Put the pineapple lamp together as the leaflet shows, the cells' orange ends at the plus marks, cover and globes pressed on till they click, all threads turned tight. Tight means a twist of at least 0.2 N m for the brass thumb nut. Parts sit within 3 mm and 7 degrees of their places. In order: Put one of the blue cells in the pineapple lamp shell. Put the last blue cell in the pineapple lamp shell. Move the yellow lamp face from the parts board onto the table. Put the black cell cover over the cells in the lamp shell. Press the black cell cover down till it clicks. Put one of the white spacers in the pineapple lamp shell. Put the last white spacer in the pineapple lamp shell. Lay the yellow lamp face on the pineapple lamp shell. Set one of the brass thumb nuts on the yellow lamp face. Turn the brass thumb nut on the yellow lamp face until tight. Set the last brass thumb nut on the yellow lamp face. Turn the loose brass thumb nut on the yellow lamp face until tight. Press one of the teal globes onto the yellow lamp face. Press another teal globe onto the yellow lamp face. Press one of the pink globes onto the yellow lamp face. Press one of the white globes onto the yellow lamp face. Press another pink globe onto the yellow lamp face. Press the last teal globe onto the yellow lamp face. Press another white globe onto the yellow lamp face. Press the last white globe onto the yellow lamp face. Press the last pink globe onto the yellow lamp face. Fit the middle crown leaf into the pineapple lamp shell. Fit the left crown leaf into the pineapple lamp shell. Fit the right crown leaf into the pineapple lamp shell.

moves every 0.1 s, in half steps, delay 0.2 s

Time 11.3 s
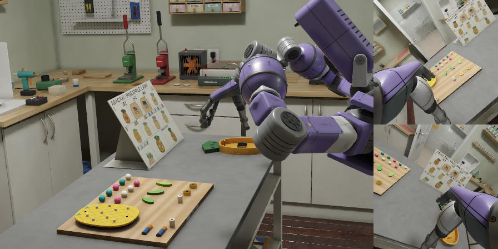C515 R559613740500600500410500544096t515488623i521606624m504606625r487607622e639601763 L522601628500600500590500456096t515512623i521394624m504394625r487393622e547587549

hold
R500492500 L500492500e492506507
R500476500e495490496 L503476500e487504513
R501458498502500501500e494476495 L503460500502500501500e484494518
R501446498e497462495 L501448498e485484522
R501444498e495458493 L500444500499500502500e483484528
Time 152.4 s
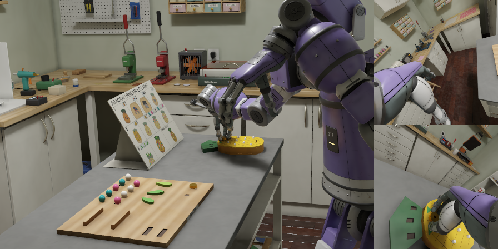C515 R530662804500600500559500581023t516528624i524567625m506565626r489543556e563616727 L528570531500600500593500537096t515512623i521394624m504394625r487393622e593573505

R502500501499380502500r501498506
R500500503499382502500t500499500i499500500r501497507
R500500503499384502500i499501500r500499506
R499500502500390503500r500500504
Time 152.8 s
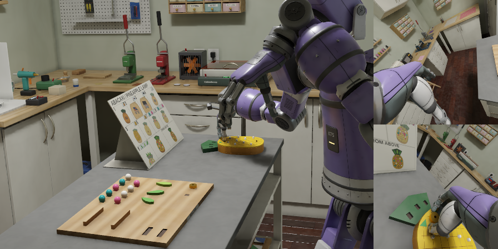C515 R530662804501600500480501598029t515525624i524569625m506569625r490541560e584621725 L528570531500600500593500537096t515512623i521394624m504394625r487393622e593573505

R499500502499396504500
R499498502498404503500r500500502
R498498503499422502500
R498500503499436502500
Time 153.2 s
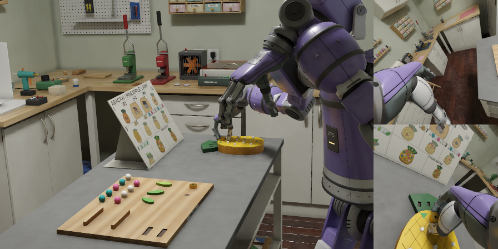C515 R530663804501600501422501563029t515525624i524569625m506569625r490540565e593613731 L528570531500600500593500537096t515512623i521394624m504394625r487393622e593573505

R499500502499444502500
R500500500500448500500
R498500499500468500500
hold
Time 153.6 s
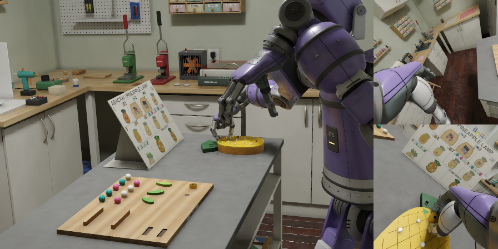C515 R530662805500600500401500514030t515525624i524569625m506569625r490540566e584604737 L528570531500600500593500537096t515512623i521394624m504394625r487393622e593573505

hold
hold
R502498501501504498500t500503500i500498500m500497500
R502498501501514498500t500504500i500492500m500495500
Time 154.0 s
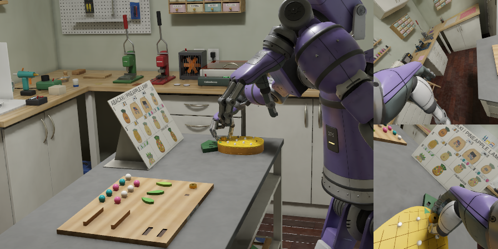C515 R530662804500600500400500504030t515525624i524569625m506569625r490540566e577599739 L528570531500600500593500537096t515512623i521394624m504394625r487393622e593573505

R502500501500536500500t500504500i500496500m500495500
R503500500500558500500t500501500i500496500m500495500
R501500498500572500500t500506499i500497500m500497499r500500499
R501500498500582500500t502520494i499490497m500491496r500500497e547550463
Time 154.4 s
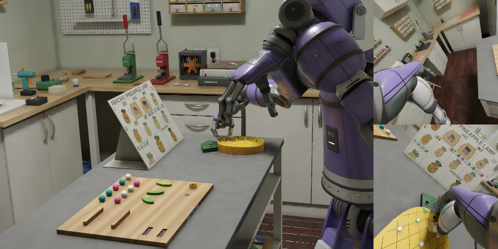C515 R530662805501600500402501522022t515528624i524565625m506564625r490540566e583603738 L528570531500600500593500537096t515512623i521394624m504394625r487393622e593573505

R501502498500592503500t503532487i497484494m499485492
R500500500500598503500t504531486i497483493m499485492r500500497
R498500499502602501500t504530487i497482493m500484493r500500497
R500500500500602500500t504529488i497482494m500485494r500500497
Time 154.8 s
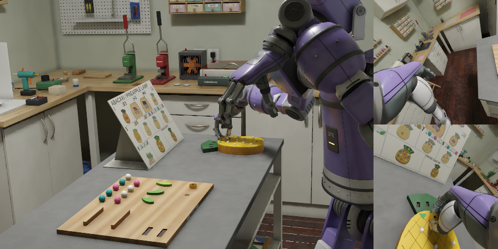C515 R530662804501600500425501567016t515532623i524564625m506562624r490540564e593613731 L528571531500600500593500537096t515512623i521394624m504394625r487393622e593573505

R498500499500604500500t504528488i497483494m500486494r500500497
R498500499501604498500t504525490i497484495r500500497
R500500500501604498500t503523491i497486495m501489495
R500500500500602500500t503520493i497487496m500490496r500501498
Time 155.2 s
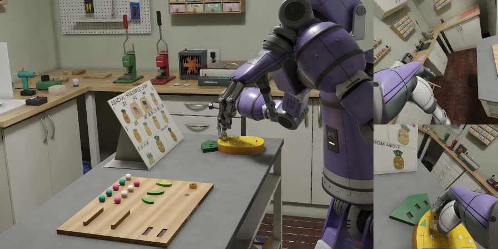C515 R530662804500600500498500600015t515532623i525563625m505562625r490540560e586620726 L528570531500600500593500537096t515512623i521394624m504394625r487393622e593573505

R498500499498600499500t503519493i497488496m500491496
R498500499500588497500t503517494i497489496r500501499
R498500499500574497500t502516495m500492497r500501499
R498500499498566499500
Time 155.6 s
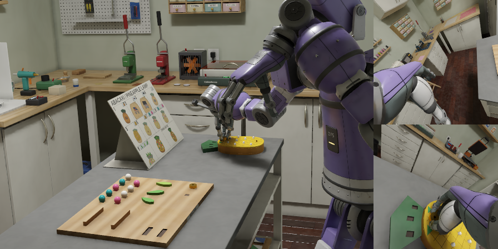C515 R530662804500600500563500577016t515532623i525563625m506562625r490541557e567617727 L528570531500600500593500537096t515512623i521394624m504394625r487393622e593573505

R501500498497544500500t503519494i498488496m500491496r499501499
R502500497497520500500t504520493i498487496m500490496
Rr500501499
Ri497487496
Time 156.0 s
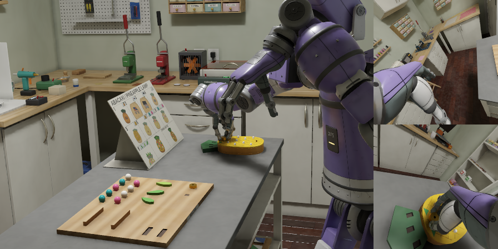C515 R530662804500600500588500548016t515531624i525563625m506562625r490542556e551604730 L528570531500600500593500537096t515512623i521394624m504394625r487393622e593573505

R501500498500500500500t502518494i497489496m500492497
R501500498500496500500t500508498i499495499m500497499
R501500498500488500500t499500500i501500500m500501500
R500502500500466500500t499499500i500501500m500501500
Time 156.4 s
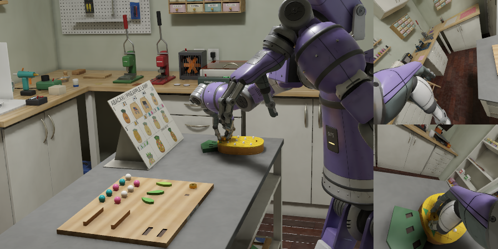C515 R530662804500600500588500547016t516531624i525563625m506561625r490543555e550603730 L528570531500600500593500537096t515512623i521394624m504394625r487393622e593573505

R500502500500442500500t499498500i500502500m500502500
R500500500500426500500t500498500i500502500m500502500
R499500502500408500500t500496500i500504500m500505500r500499501
R500500503500392500500t499496500i499503500m500506500r500498505
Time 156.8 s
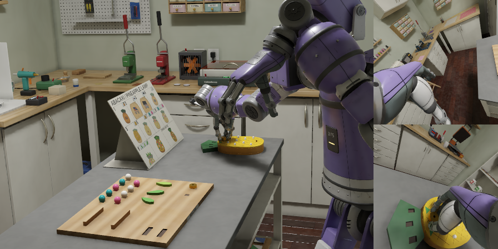C515 R530662804500600500571500570021t516529624i525566626m506564625r490543555e558612728 L528570531500600500593500537096t515512623i521394624m504394625r487393622e593573505

R502502501500382500500r500498507e615522496
R502500501499382502500m500502500r500498506
R502500501499382502500r500499505
R502500501499386502500r500500504
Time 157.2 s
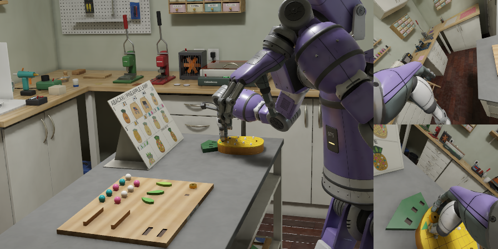C515 R530662804501600500514500599029t515525624i525569626m506570625r490541560e579621725 L528570531500600500593500537096t515512623i521394624m504394625r487393622e593573505

R499498502499390502500
R499498504499398502500
R499498504499408504500
R499500502499420504500
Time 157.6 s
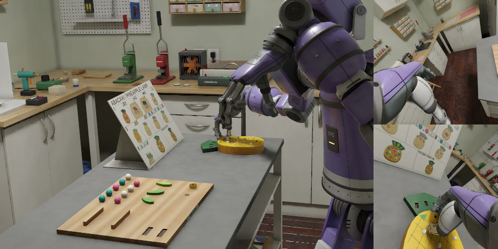C515 R530662804502600500430501571030t515525624i524569626m506570625r490540566e594615729 L528570531500600500593500537096t515512623i521394624m504394625r487393622e593573505

R499500502499434502500
R499500502498442499500
R499500502500444500500
R498500499500464500500
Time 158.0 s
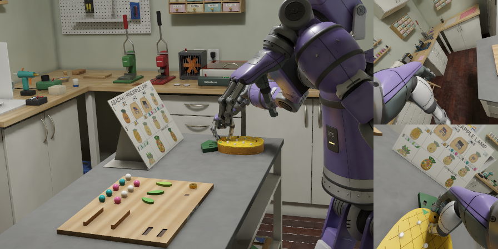C515 R530662805500600500403500525030t515525624i524569626m506570625r490541566e588606736 L528570531500600500593500537096t515512623i521394624m504394625r487393622e593573505

R498498499500484500500
hold
hold
R500502500501506498500t500501500i499496499m500498500
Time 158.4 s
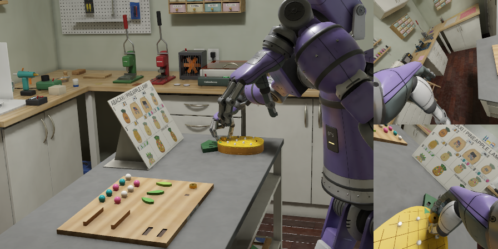C515 R530662805500600500400500503030t515525624i524569626m506570625r490541566e577598740 L528570531500600500593500537096t515512623i521394624m504394625r487393622e593573505

R499502502501516498500t500504500i499493499m500495500
R502504501501538498500i500494500
R502500501500558500500t500504500i500496500m500495500
R501500498500572503500t500499500i500501500m500495500e564558464
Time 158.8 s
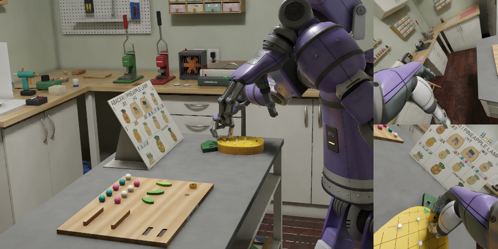C515 R530662805501600500401501511023t515527624i524564625m506567625r490541566e580600739 L528570531500600500593500537096t515512623i521394624m504394625r487393622e593573505

R501500498500582503500t500501500i499498500m501500500
R501502498502594501500t501515496i499491497m500495497r500500498e528550464
R500500497500598500500t503528490i498484495m500488494r500500497
R498500499502602501500t504533485i497481492m499484492r500500497
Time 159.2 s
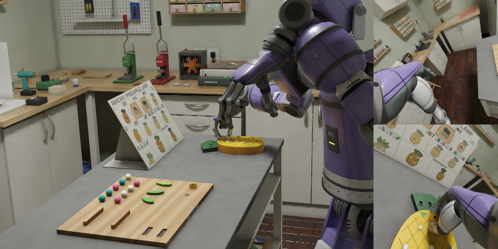C515 R530662805501600500416501554021t515527624i524564626m506563626r490541566e592611732 L528570531500600500593500537096t515512623i521394624m504394625r487393622e593573505

R500500500502604501500t505530487i497483494r500500497
R500498500500604500500i497483494m499483493r500500497
R500498500500606500500t505528488m499484493r500500497
R500500500500604500500t504526490i496484495m499485494r500500497
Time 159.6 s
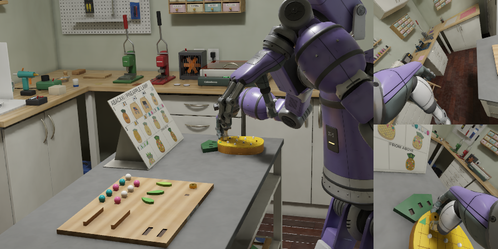C515 R530663804500600500470500595016t514532623i524562625m506564625r490541562e590619727 L528570531500600500593500537096t515512623i521394624m504394625r487393622e593573505

R500500500501606498500t504523491i496487495m499487494r500501497
R500500497500600497500t504521493i497488496m500489496
R500500497498586499500t503518494i498489496m500490496r500501498
R500500497498572499500t503517494r500501498
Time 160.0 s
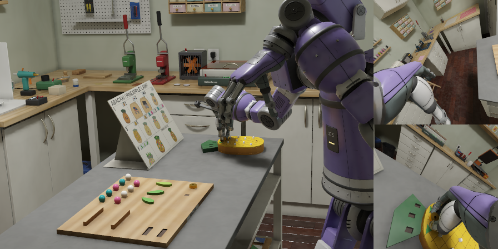C515 R530663804500600501550499586016t515531624i523562626m506563625r490541558e571619726 L528570531500600500593500537096t515512623i521394624m504394625r487393622e593573505

R498500499498560499500t503516495i498490496m500491496
R501500498498546499500r500501499
Rt503518494i498488496m500490496
R501498498497508500500t503521493m499489496
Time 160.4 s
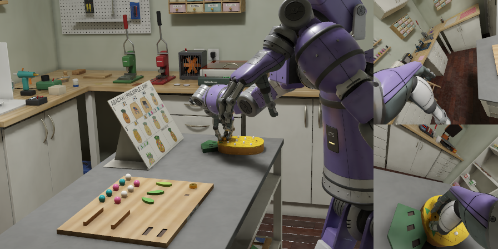C515 R530663804500600501585499552017t515531624i524562625m506563625r490542556e554607729 L528570531500600500593500537096t515512623i521394624m504394625r487393622e593573505

R501498498t503523492i498487496m499488495
hold
R501500498
R501500498500496500500t502512497i499493498m500494498
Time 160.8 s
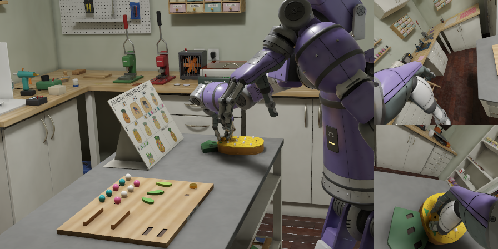C515 R530663804500600500589500546016t515530624i524562625m506563625r490543555e549601730 L528570531500600500593500537096t515512623i521394624m504394625r487393622e593573505

R501500498500492500500t500501500i500501500m500500501
R500500500500474500500t500499500m500501500
R500500500500450500500t500499500i500502500m500502500
R500500500500432500500t500498499i500502499m500502499
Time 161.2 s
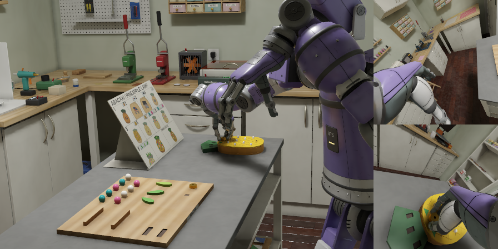C515 R530662804500600500587500550019t515529624i524563626m506564626r490543555e550603730 L528570531500600500593500537096t515512623i521394624m504394625r487393622e593573505

R502500501500420500500t499498500i500502500m500503500e594558487
R502502501500402500500t500496500i499506500m500504500r500498504
R502502501500388500500t500497500i500504500r500499505
R502500501499380502500m501502500r500499506
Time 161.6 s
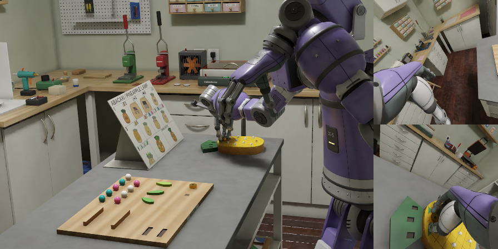C515 R530662804500600500551500586024t515527624i524566626m506567625r490543556e565616727 L528570531500600500593500537096t515512623i521394624m504394625r487393622e593573505

R499498502499378502500r500499506
R499498502499382502500r500499505
R499500502499386502500t500500501
R500500503500396503500
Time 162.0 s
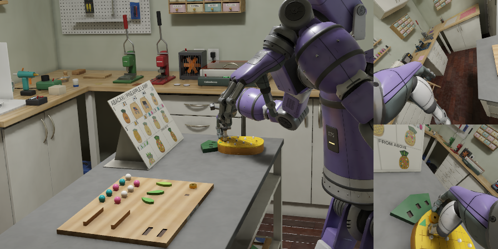C515 R530663804501600500481501598030t515524624i524569625m506569625r490541563e586620726 L528570531500600500593500537096t515512623i521394624m504394625r487393622e593573505

R499498504500402503500r500500501
R498498503498416503500
R498498503498430503500
R499502502499442502500
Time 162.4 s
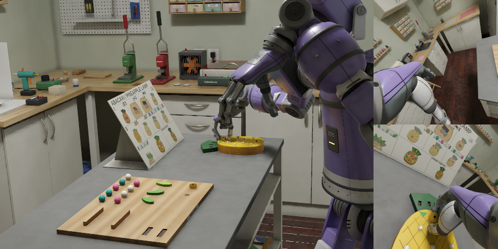C515 R530662805501600501413501550030t515524625i524569625m507569625r490541566e593611732 L528570531500600500593500537096t515512623i521394624m504394625r487393622e593573505

R500502500500446500500
R500500500500456500500
R498498499500474500500
hold
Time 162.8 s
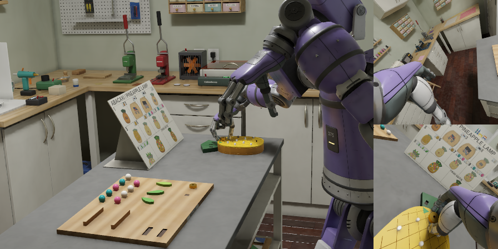C515 R530663805500600500401500511030t515524625i524569625m507569625r490541566e582603738 L528570531500600500593500537096t515512623i521394624m504394625r487393622e593573505

hold
hold
R502500501501506498500t500506500i500496500m500495500
R501500498501516498500i500495500
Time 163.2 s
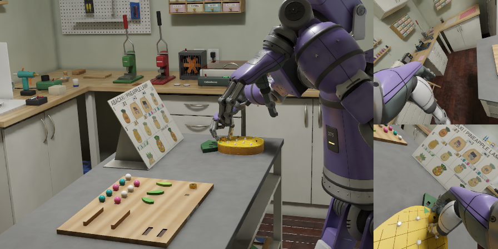C515 R530662805500600500400500504030t515524625i524569625m507569625r490541566e576598740 L528570531500600500593500537096t515512623i521394624m504394625r487393622e593573505

R501500498501540498500t500506500i500495500m500495500
R501500498500562500500t500501500i500495500m500495500
R500500497499578502500t501507498i499498499m500498499e567554464
R500500497500588503500t503518495i498493498m499493497r500500497
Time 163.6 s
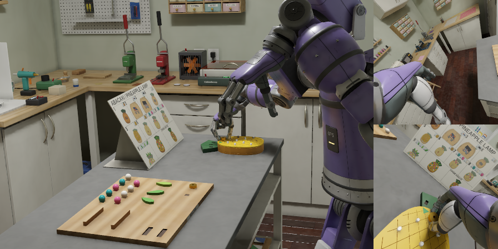C515 R530662805502600501403501522020t514529625i524565626m507564625r490541566e583603738 L528570531500600500593500537096t515512623i521394624m504394625r487393622e593573505

R498500499502596501500t503525491i498489496m499489495e527546463
R500498500502598501500t503524491m499488495r500500497
R499500502502602501500t503524491i498488496m500487495r500500497
R497498500502604501500t504522492m500488495
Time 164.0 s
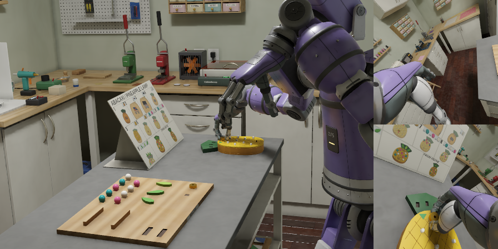C515 R530662804501600500435501576017t514532624i524564625m506564625r490541563e594613730 L528570531500600500593501537096t515512623i521394624m504394625r487393622e593573505

R498498499500604500500m500489495r500500497
R498500499500602500500t504521493r500501497
R500498500500604500500t504520493i498489497m500490496
R500498500501606498500t504519493r500501497
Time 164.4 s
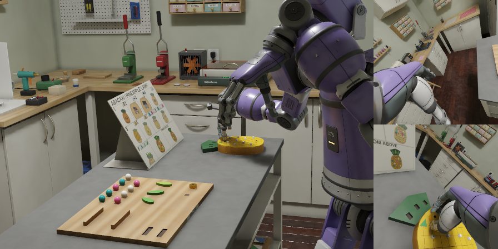C515 R530663804500600500501500600016t513532624i524563625m506563625r490541560e585620726 L528570531500600500593500537096t515512623i521394624m504394625r487393622e593573505

R498498499500598497500t504519494
R498498499498584499500t504518494i497490497m500491496r500501498
R500500500498570499500t504517494i497491497
R500498500498560499500t504517495
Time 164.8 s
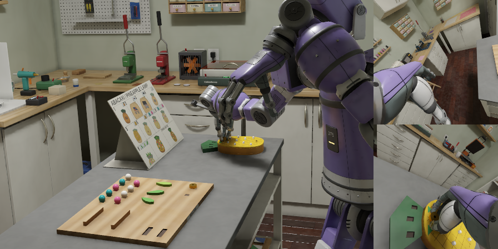C515 R530663804500600501566499575016t514532624i525563625m506563625r490542557e565616726 L528570531500600500593500537096t515512623i521394624m504394625r487393622e593573505

R501498498500542500500m500492497r500501500
R501498498500518500500t504518494m500491497
Rt504517495i498491497m500492497
Rt504513497i498493498m500494498
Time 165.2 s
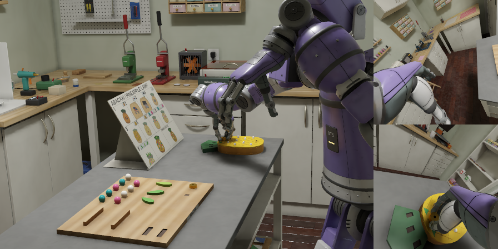C515 R530663804500600501588500547017t514531624i524563625m506563625r490543556e550603730 L528570531500600500593500537096t515512623i521394624m504394625r487393622e593573505

Rt503511497i499494498m500495498
R500500500500496500500t501505499i499497499m500498499
R500500500500488500500t499500500i500500499m500501500
R500500500500466500500t499499500i500501500m500501500
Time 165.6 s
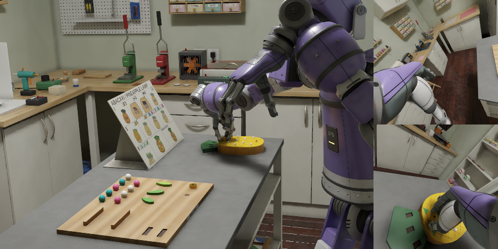C515 R530662804500600500588500547017t515531625i524564625m506563625r490543556e550602730 L528570531500600500593500537096t515512623i521394624m504394625r487393622e593573505

R500500500500444500500t499499500i500501500m500501500
R503500500498428499500t500498499i500502500m500501499
R502500501498414499500t500496499i500504500m500504499e598554488
R500502500500396500500t500495500i500504500m500505500r500498504
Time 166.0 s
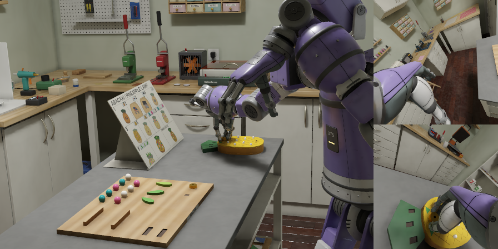C515 R530662804500600501572499570022t514529625i524566625m506565626r490543556e558611728 L528570531500600500593500537096t515512623i521394624m504394625r487393622e593573505

R500502500499384502500t500497500i499502500r500499505
R502500501499378502500r500499505
R500498503499380502500r500499505
R500500500499386502500r500499504
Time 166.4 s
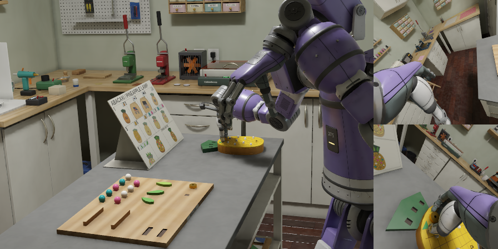C515 R530663804501600500505500600030t514524624i524569625m506570625r490542560e579620725 L528570531500600500593500537096t515512623i521394624m504394625r487393622e593573505

R499500502499390502500r500499504
R500500503499398502500r500499502
R499498504498404503500
R498498503498418503500
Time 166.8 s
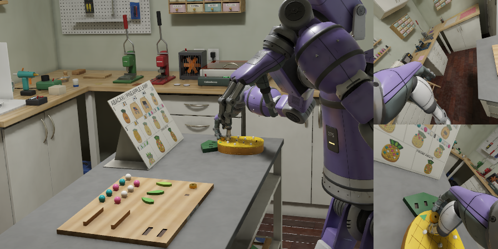C515 R530663804502600500431501573030t514524624i523569625m506570625r490541565e593615729 L528570531500600500593500537096t515512623i521394624m504394625r487393622e593573505

R499500502499432502500
R499502502499440502500
R499500502499444502500
R498498499500464500500
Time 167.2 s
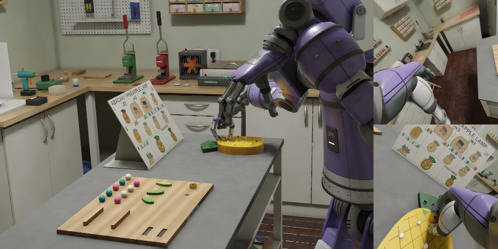C515 R530662804501600500405501530030t514524624i523569625m506570625r490540566e588607736 L528570531500600500593500537096t515512623i521394624m504394625r487393622e593573505

R498498499501484498500
hold
hold
hold
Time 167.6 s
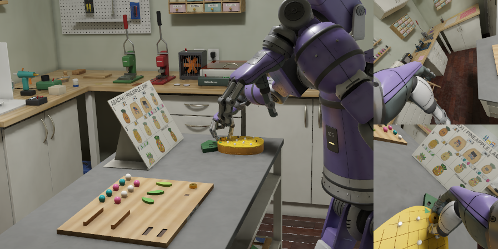C515 R530662804500600500400500504030t514524624i523569625m506570625r490540566e578599740 L528570531500600500593500537096t515512623i521394624m504394625r487393622e593573505

hold
R500502500
hold
R500502500
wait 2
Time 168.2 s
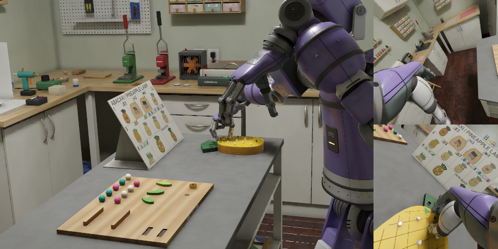C515 R530663804501600500400501504030t514524624i523569625m506570625r490540566e577599740 L528570531500600500593500537096t515512623i521394624m504394625r487393622e593573505

hold
R500498500499506502500t501504500i500496500m500495500
R500498503500516503500
R503500502500536500500t500504500i500496500m500495500
R500500500500558500500t500499500i500495500m500495500
R500500497499570502500m500496500e564556464
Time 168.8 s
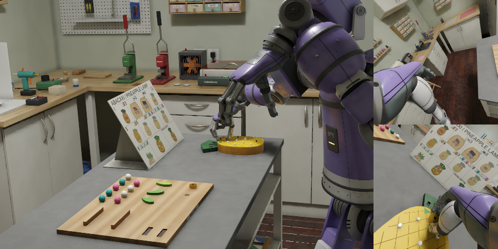C515 R530662805500600500400500509024t515527624i523566625m506566625r490540566e579600739 L528570531500600500593500537096t515512623i521394624m504394625r487393622e593573505

R500500497500582503500t501507499i500497499m500497499e540564455
R501500498500592500500t502522494i499491497m499491496r500500498
R501500498500600500500t504533486i498485494m499485492r500500497e498550460
R500500500500600500500t504532486i497484494m499484492r500500497
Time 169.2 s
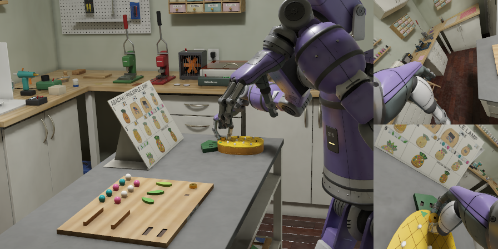C515 R530663804500600500415500553020t515528624i524563625m506563626r490540566e591612732 L528571531500600500593500537096t515512623i521394624m504394625r487393622e593573505

R498498499502602501500t504530487i497483493m500483492r500500497
R500498500500604500500t504528488i497483494m500484493r500500497
R498498499500604500500t503526490i497484495m500485494r500500497
R498500499498606499500t503524491i496486495m500487494r500501497
